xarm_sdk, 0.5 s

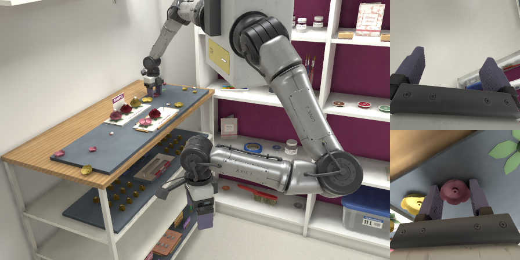R 199 -751 33, 0 0 -100, -84 -55 0, 47. L 266 363 112, 0 0 -100, 0 -100 0, 94. Base. Camera 462 1119 742, -22 -87 -45, -96 27 -4
right.set_servo_cartesian([198.6, -751.4, 32.9, -179.9, -0.1, -56.8])
right.set_gripper_position(425)
left.set_servo_cartesian([266.5, 363.0, 112.0, 180.0, 0.0, 0.0])
left.set_gripper_position(850)
base.move(0.0, 0.0, 0.0)

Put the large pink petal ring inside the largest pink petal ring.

right.set_servo_cartesian([200.5, -746.5, 71.9, -180.0, -0.1, -56.8])
right.set_gripper_position(419)
